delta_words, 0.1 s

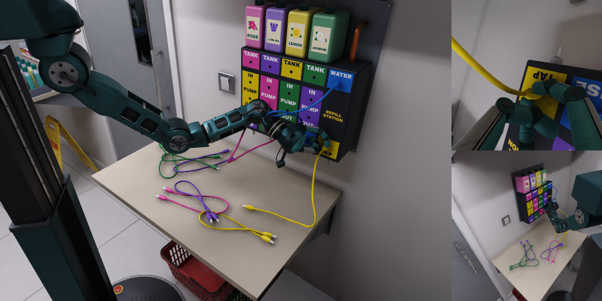R 299 563 830, 92 38 4, 4 -20 98, 23, tips 0 30 106, 15 9 150, -10 6 148. Base. Camera 1713, -1 56 83, 100 2 0

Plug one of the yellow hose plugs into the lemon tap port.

R right 2 up 3 away 10 ccw 1 tipright 1 close 15t500500499i477487485m519490487 B500500500
